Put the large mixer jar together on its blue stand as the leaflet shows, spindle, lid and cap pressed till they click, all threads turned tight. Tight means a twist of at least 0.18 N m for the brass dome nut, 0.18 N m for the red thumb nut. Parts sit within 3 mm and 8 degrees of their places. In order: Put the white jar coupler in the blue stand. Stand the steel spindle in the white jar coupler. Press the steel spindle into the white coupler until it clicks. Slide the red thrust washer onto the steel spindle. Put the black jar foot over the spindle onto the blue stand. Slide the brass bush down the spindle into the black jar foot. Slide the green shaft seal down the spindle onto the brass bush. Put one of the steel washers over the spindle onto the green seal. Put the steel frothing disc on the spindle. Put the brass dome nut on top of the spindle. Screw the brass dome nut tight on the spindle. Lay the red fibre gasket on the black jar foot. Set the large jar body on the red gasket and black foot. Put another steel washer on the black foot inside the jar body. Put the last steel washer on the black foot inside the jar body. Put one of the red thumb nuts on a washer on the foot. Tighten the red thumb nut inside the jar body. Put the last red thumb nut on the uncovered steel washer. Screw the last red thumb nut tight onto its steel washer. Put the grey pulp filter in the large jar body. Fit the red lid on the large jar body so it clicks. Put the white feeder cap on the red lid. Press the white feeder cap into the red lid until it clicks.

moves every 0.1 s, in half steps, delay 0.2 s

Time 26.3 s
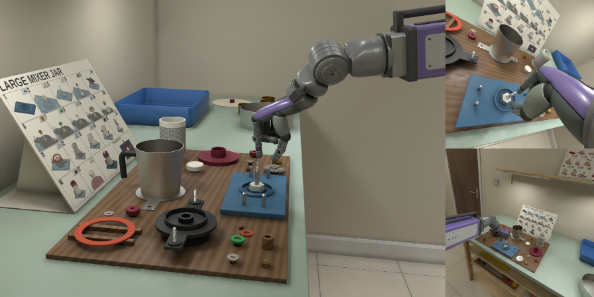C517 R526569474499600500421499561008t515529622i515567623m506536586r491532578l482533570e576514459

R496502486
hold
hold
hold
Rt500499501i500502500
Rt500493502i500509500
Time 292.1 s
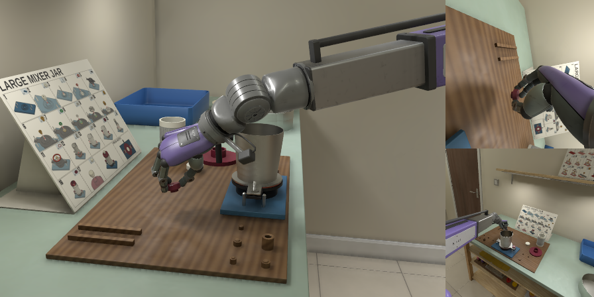C517 R482577454485585550404500471016t514534621i524570623m506561622r492529569l484530559e537528444

R608470511500488500500
R605474510500488500500r500500497l500501499
R599480511499488498500
R577490510499490498500
R549500507499494498500
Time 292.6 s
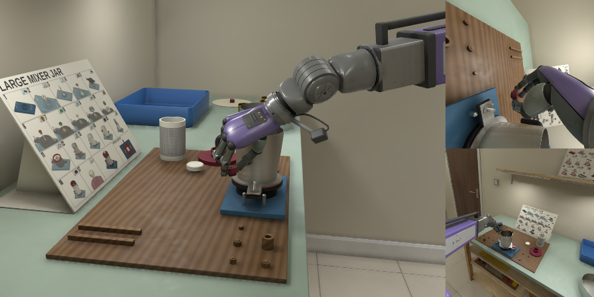C517 R508570456479585548408500461016t515535621i524570623m506561622r492528565l483530557e567520451

R523504503
hold
R501498502
hold
hold
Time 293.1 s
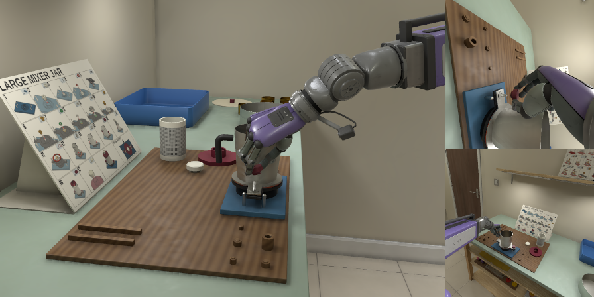C517 R520569457478586546410500456016t515535621i524570623m506561622r492528564l483531556e579519454

hold
hold
hold
Rt504512496i498488498r499501499
hold
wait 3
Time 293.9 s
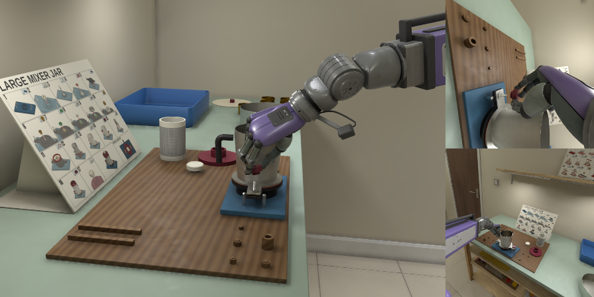C517 R520569457478586546410500457016t516534621i524571623m506561622r492529564l483531556e579519454

R501500502
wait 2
Rt502511496i498487497m499500500
hold
R502498499t501509497i498490498m500501500r500500499
R499492487t501503499i500497500m501500500
